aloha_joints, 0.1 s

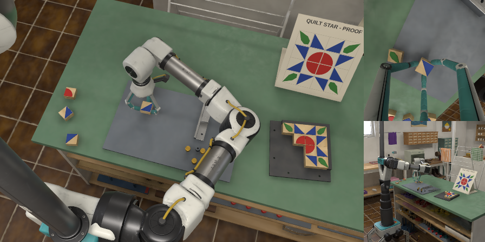R joints 78 25 -77 93 -103 97 65, 504 3 54, 0 0 -100, -100 -2 0, 40, tips 0 -24 198, 25 13 199, -24 12 199. Torso joints 326. Base. Camera -72 -283 1333, 39 10 -91, 25 -97 0
[1.369, 0.429, -1.345, 1.625, -1.800, 1.696, 1.133, 0.23, 0.000, -0.024, 0.198, 0.025, 0.013, 0.199, -0.024, 0.012, 0.199, 0.326, 0.000, 0.000, 0.000]

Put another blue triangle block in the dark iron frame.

[1.404, 0.542, -1.319, 1.692, -1.744, 1.725, 0.933, 0.14, 0.000, -0.022, 0.198, 0.016, 0.011, 0.197, -0.015, 0.009, 0.197, 0.326, 0.000, 0.000, 0.000]
